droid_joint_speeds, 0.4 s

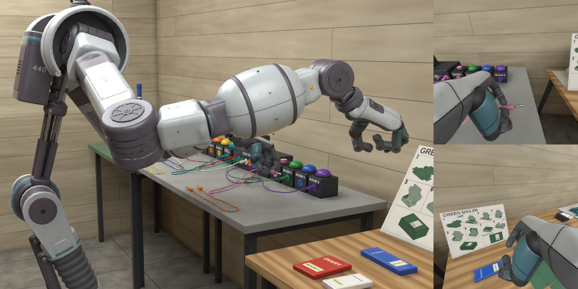R joints -5 66 36 93 70 -61 38, 583 -755 301, 31 36 -88, 76 -65 0, 10, tips 24 37 133, 26 80 135, 9 54 92. L joints 45 8 -53 105 1 -84 86, 650 -180 123, 14 -44 -88, -94 -34 2, 1, tips 24 -42 133, 27 -71 135, 9 -56 79. Torso joints 539. Base. Camera -357 -1733 553, 45 88 -17, 89 -46 -1

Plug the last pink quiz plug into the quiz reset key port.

[0.00, 0.00, -0.01, 0.00, 0.00, 0.00, 0.00, 0.92, 0.000, 0.000, 0.000, 0.000, 0.000, 0.000, 0.000, 0.000, 0.000, 0.10, -0.11, 0.20, -0.24, -0.23, -0.27, 0.31, 1.00, 0.002, -0.010, -0.006, 0.001, 0.010, -0.006, 0.000, 0.000, 0.000, 0.001, 0.000, 0.000, 0.000]
